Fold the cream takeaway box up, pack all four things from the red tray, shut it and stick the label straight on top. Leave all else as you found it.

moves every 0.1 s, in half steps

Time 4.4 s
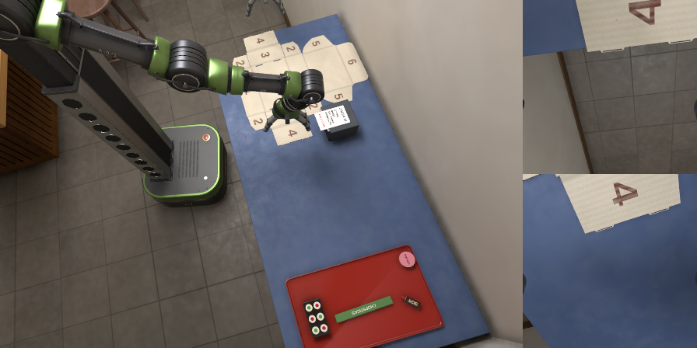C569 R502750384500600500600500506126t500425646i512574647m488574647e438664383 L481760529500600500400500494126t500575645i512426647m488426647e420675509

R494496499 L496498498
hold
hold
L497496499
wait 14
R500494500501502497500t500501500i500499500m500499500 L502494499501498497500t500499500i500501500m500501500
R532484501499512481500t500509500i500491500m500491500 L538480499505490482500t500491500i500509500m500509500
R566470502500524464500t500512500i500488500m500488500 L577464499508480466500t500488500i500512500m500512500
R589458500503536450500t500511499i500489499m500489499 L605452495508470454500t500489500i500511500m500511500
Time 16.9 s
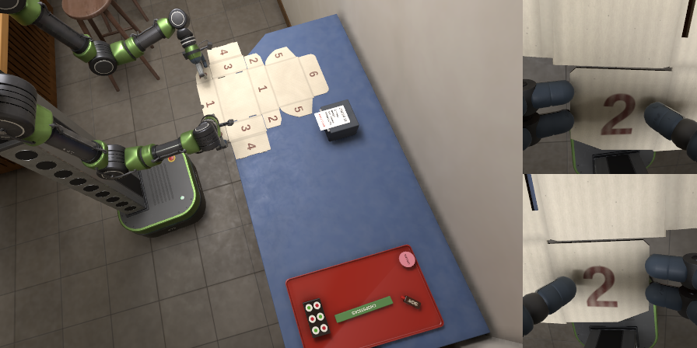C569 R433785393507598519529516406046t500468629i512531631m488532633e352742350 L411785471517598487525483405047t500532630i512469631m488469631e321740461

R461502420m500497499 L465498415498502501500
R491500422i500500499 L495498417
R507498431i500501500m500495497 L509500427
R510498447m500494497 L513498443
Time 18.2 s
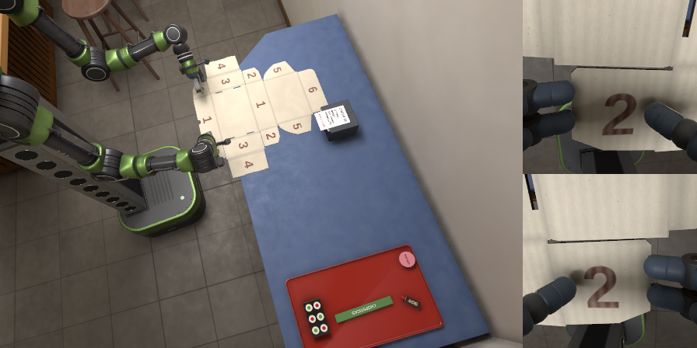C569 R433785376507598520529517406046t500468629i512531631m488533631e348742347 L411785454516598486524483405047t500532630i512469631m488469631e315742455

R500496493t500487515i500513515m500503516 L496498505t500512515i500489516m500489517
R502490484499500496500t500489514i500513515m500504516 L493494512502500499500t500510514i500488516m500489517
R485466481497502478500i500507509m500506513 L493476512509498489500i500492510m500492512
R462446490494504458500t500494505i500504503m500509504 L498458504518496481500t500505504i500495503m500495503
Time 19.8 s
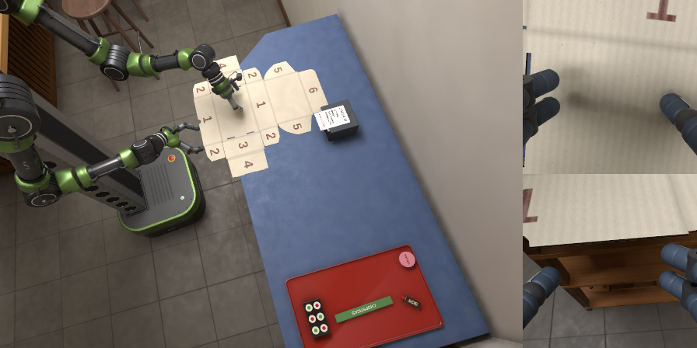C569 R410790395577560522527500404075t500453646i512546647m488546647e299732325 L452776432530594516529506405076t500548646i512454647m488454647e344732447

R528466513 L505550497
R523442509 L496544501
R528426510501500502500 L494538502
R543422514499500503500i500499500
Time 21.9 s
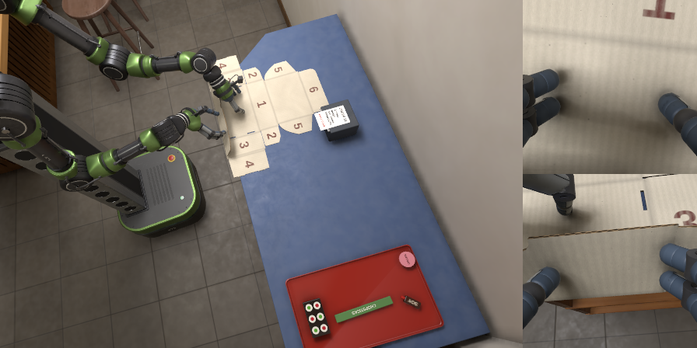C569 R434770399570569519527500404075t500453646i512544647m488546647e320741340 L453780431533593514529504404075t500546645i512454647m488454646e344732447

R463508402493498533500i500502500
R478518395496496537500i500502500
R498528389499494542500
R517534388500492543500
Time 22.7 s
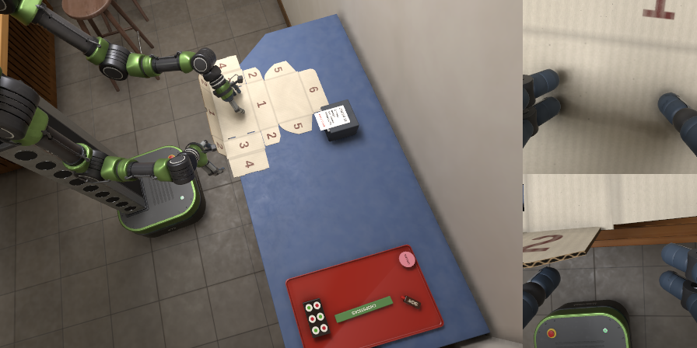C569 R435778365536591522531510406076t500453646i512546647m488546647e336743347 L453780431533593514529504404075t500546646i512454647m488454647e344732447

R583480512490502514500 Lt500507500
R579476539489502512500 Lm500501501
R561480563490504507500 Lt500508500
R541484579 Lt500508500
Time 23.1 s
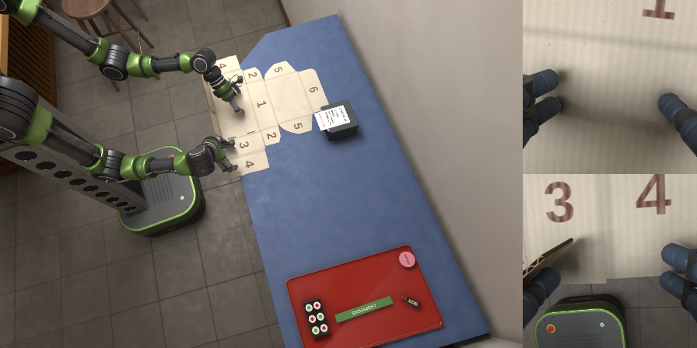C569 R448775369530594516530507405075t500453646i512546647m488546647e353742347 L453780431533593515529505405075t500546646i512454647m488454647e344732447

R510492587494502499500 Lm500501500
R486498587494502499500
R462506573494502499500
R448512559496502498500t500499499 Lt500509500
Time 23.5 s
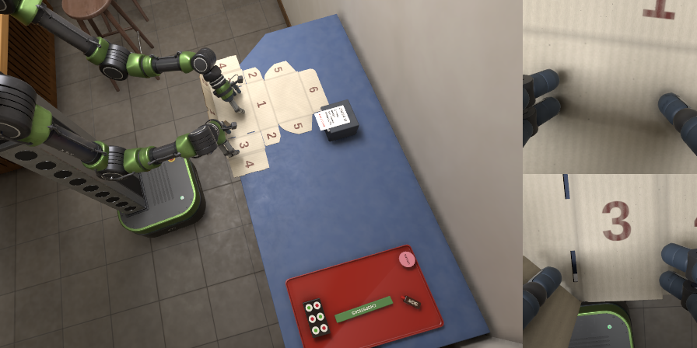C569 R447774384530595512528504404075t500454646i512546647m488546647e353742349 L453780431533593514529504404075t500546646i512454647m488454646e344732447

R442516539 Lm500500501
R446512524497502499500
R472478512t500498500
R498438504
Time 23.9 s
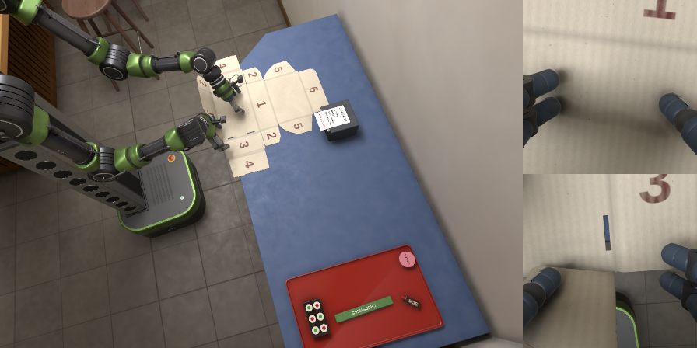C569 R438775389531594510527502404075t500453645i512546647m488546647e344743349 L453780431533593514529504404075t500547646i512454647m488455646e344732447

R521410491502500496500 L494536502m500499501
R532408476503498491500
R541428446508498480500
R545452420512498468500t500501500
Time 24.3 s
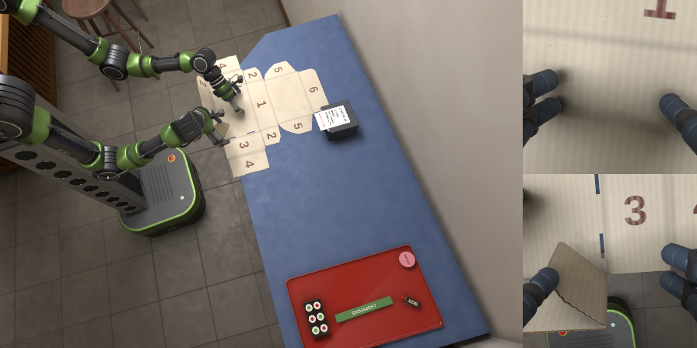C569 R442759386536592513528502404077t500452645i512546647m488546647e349742349 L453780431533593514529504404075t500547645i512454647m488455646e344732447

R539480400512500461500
R527502393510502457500 Lm500498501
R503530400502508463500
R480554410495512467500
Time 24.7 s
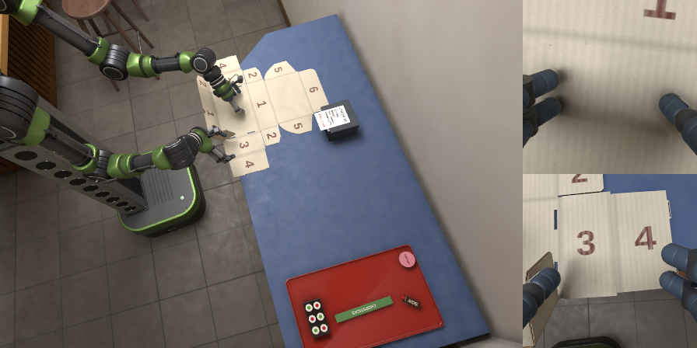C569 R447758368557580518528502404076t500453645i512546647m488546647e340743347 L453780431533593514529504404075t500547645i512454647m488455646e344732447

R464572418489514473500
R458578420488516474500 Lt500509500
R457580421487516477500
R458576427487516477500
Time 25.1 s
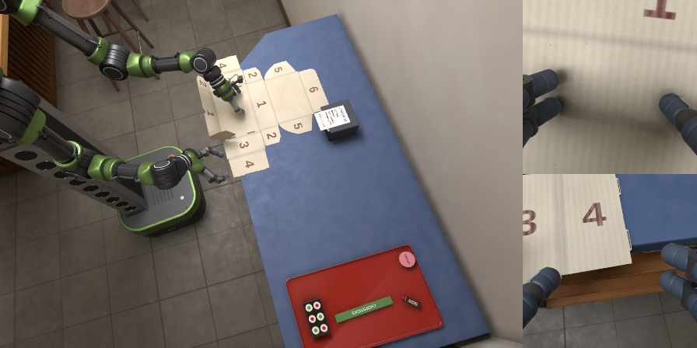C569 R441770353571570508519492402076t500453645i512546647m488546647e322742351 L453780431533593514529504404075t500547645i512454647m488455646e344732447

R471554450492512484500 Lm500497502
hold
hold
hold
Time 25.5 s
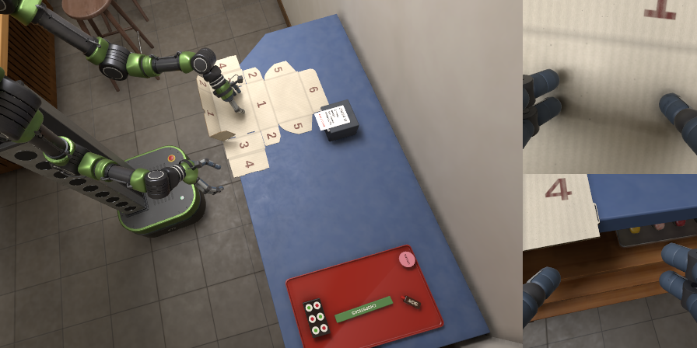C569 R437776346576565502513487402076t500453645i512546647m488546647e315740354 L453780431533593515529505405075t500547645i512454647m488455647e344732447

hold
Lm500496501
hold
R506504501
R508504502
R508506502
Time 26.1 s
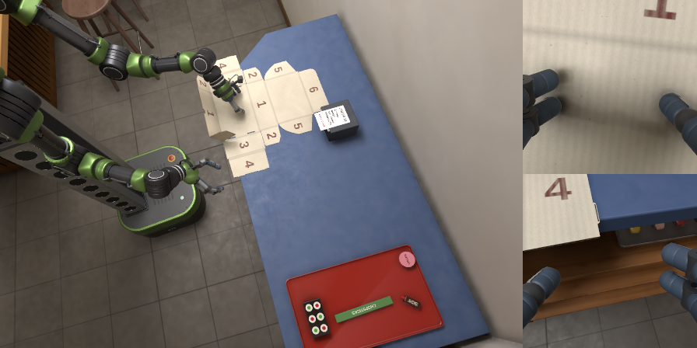C569 R437777347576565501513487402076t500453645i512546647m488546647e315740354 L453780431533593515529505405075t500547645i512454647m488455647e344732447

R507504500 Lm500495500
hold
hold
hold
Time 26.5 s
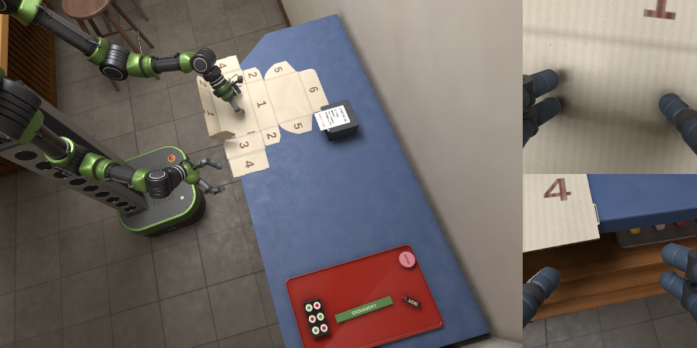C569 R438777347576565501513487402076t500453645i512546647m488546647e316740354 L453780431533593514529504404075t500547645i512454647m488455646e344732447

R514528503503500493500 Lm500495501
R523552506503500486500
R532564508504500485500
R536556510503500486500
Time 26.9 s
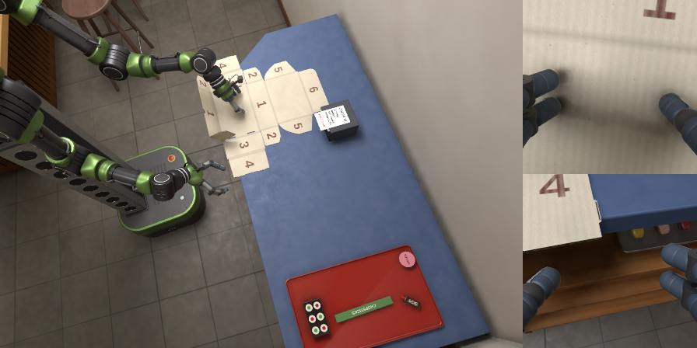C569 R441783347580561503512488401076t500453645i512546647m488546647e317740353 L453780431533593514529504404075t500547645i512454647m488455646e344732447

R547534512 Lm500494501
R553514515
R542492513
R526476507501498502500 Lt500510500
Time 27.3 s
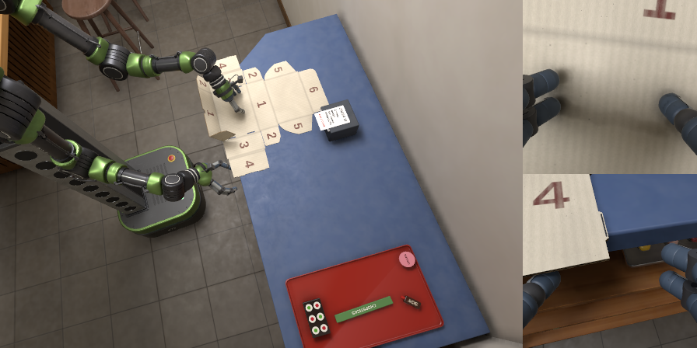C569 R448787350582558503512488401076t500453645i512546647m488546647e322742351 L453780431533593514529504404075t500547645i512454647m488454646e344732447

R517464503505494504500
R516452502509488506500
R518436509510484508500
R514420522511482509500t500499501
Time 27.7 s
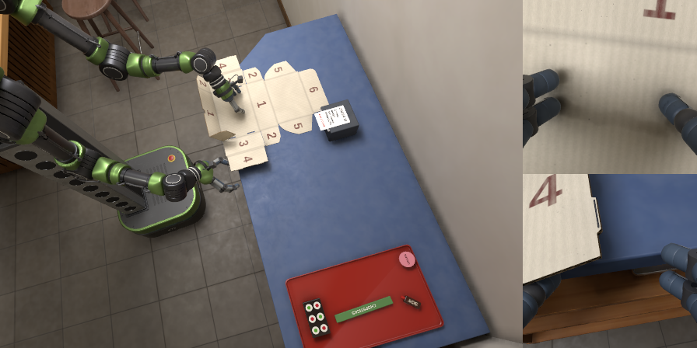C569 R450779350580560510518493402075t500453645i512546647m488546647e326742350 L453780431533593514529504404075t500547645i512454647m488454646e344732447

R508412538513482513500
R504414553514480514500
R498424569517478518500 Lm500493501
R496438580516476521500
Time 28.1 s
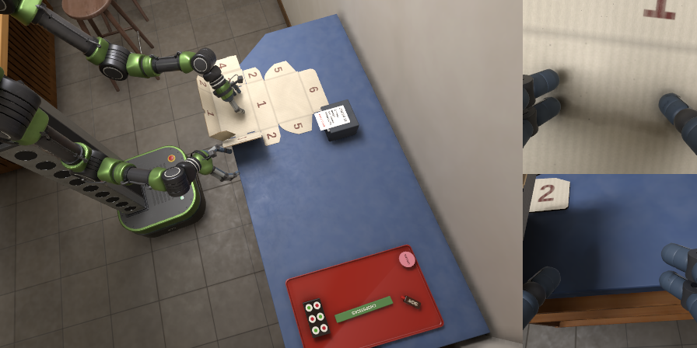C569 R451764359573564524530502405076t500453646i512546647m488546647e333743348 L453780431533593514529504404075t500547645i512454647m488454646e344732447

R489456584516478523500
R482472574513480523500
R462484533508488519500t500500499 Lt500511500
R443488495501494516500t500503498i500496497m500496497
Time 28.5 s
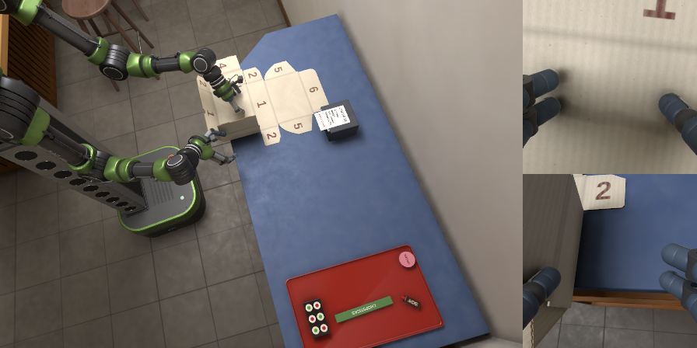C569 R447758371560570537540514409075t500453646i512546647m488546647e338743347 L453780431533593514529504404075t500547645i512454647m488454647e344732447

R451480495490502521500t500511488i500488487m500489487
R480472521480508531500t500513484i500486484m500487484
R539474544476508540500t500508491i500494494m500495494
R592484554478506546500t500502504i500500505m500501505
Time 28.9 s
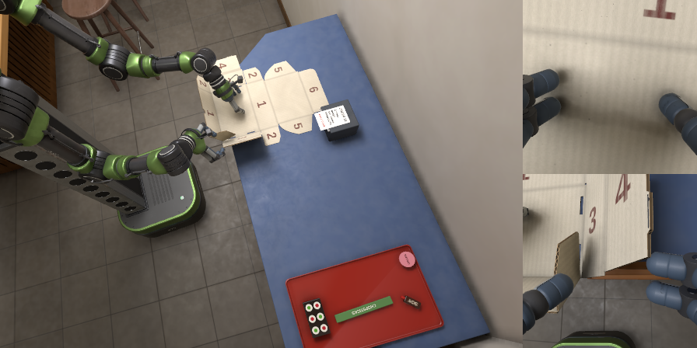C569 R442754373549582529535512407049t500466633i512533633m488533634e342743347 L453780431533593515529505405075t500547645i512454647m488455647e344732447

R624492556481504547500t500507506i500496507m500496507
R634496557483502547500t500516501i500487502m500487502 Lm500492501
R633496551487500545500t500518496i500485498m500485498
R629498546492500542500t500513493i500488495m500489495
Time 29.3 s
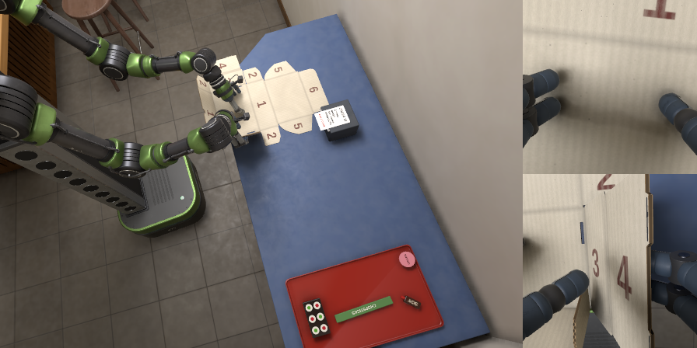C569 R463754382523595519530511405029t500479636i512525639m488525639e376734350 L453780431533593514529505405075t500547645i512454647m488454647e344732447

R625500539496500537500t500510490i500485487m500486488
R620506533499500534500t500485495i500512494m500510493 Lm500492500
R600530524500498529500i500514494
R576562517500498522500i500515499m500516499 Lt500512500
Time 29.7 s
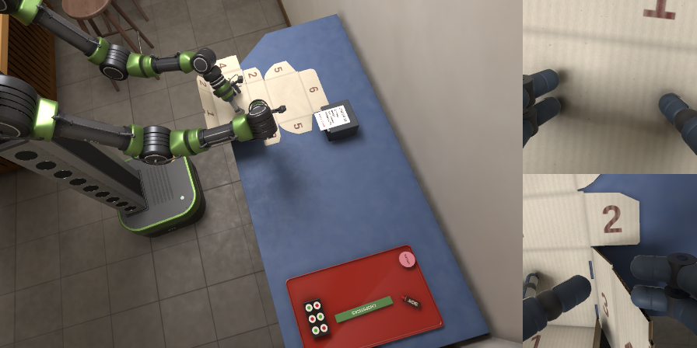C569 R484755388501599517528516405034t500474629i512526631m488525631e403716354 L453780431533593514529504404075t500547645i512454647m488454646e344732447

R539596505499500513500i500505500m500507500
R514614496m500502500
R499592491
R498552494m500499500 Lm500491501
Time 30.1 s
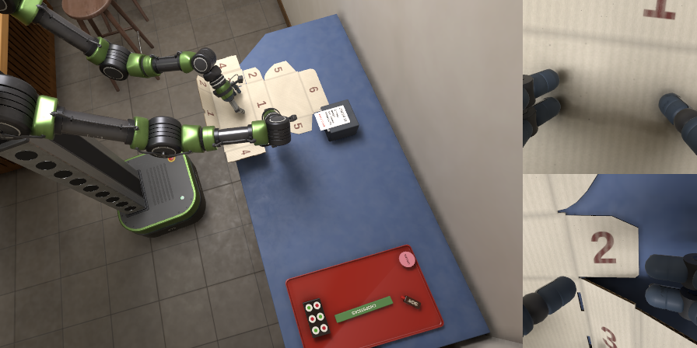C569 R488771389495598516527517405046t500468629i512531631m488532631e411707354 L453780431533593514529504404075t500547645i512454647m488454646e344732447

hold
R500506500
hold
R501504502
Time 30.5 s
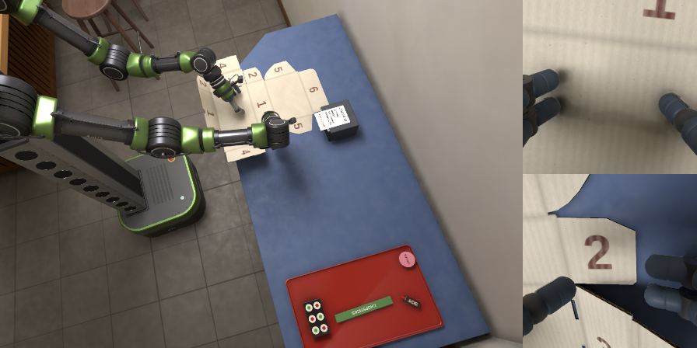C569 R488773388496599516527517405046t500468629i512531631m488531631e411708354 L453780431533593514529504404075t500547645i512454647m488454646e344732447

R501524502
R498550501501500502500
R498560501
R499552503 Lt500513500
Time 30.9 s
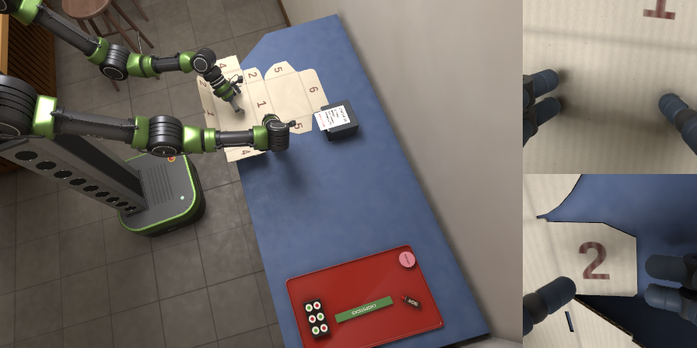C569 R488780389495598517527518405046t500468629i512531631m488531631e413705354 L453780431533593514529504404075t500547645i512454647m488454646e344732447

R499536506501500497500
R497526509503502493500
R496516512
R496510515
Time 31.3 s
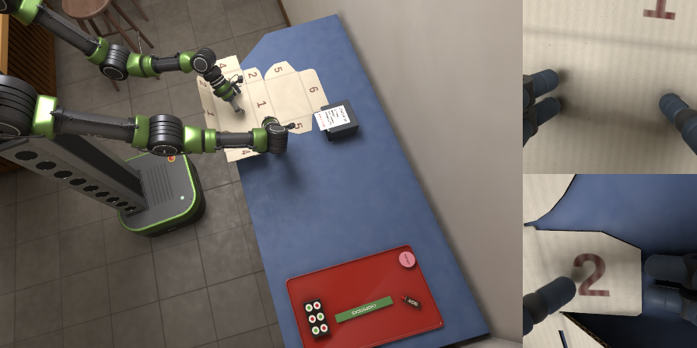C569 R487784390498598518526518405045t500468629i512531630m488531630e412705355 L453780431533593514529504404076t500547646i512454647m488454647e344732447

R496502515498500501500
R496492512499498506500
R497480509500498507500m500499501
R498470511i500498500
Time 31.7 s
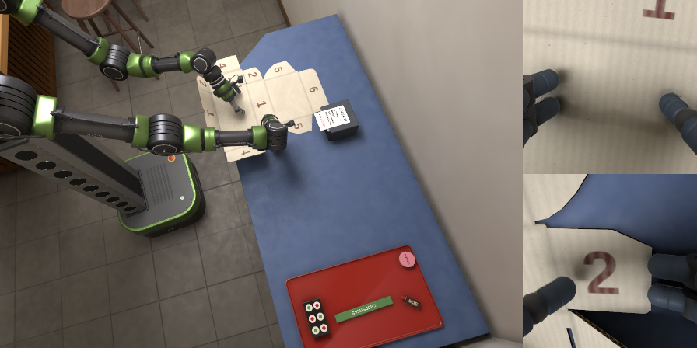C569 R487783391496598517527517405048t500468629i512534631m488534631e412705356 L453780431533593514529504404076t500547646i512454647m488454647e344732447

R496462515m500497500
R493458522i500496499m500496499
R491458530i500495499m500495499
R490460538i500493498m500494499
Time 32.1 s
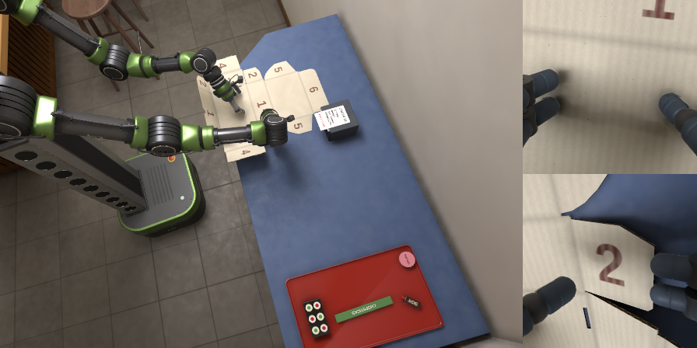C569 R486776393496598517526518405050t500468629i512535632m488535632e410708356 L453780431533593514529504405076t500547646i512454647m488453647e344732447

R487468545m500492498
R486474548i500491498 Lt500513499
R494480528504498499500m500491499
R508488497511498498500i500492499m500492500
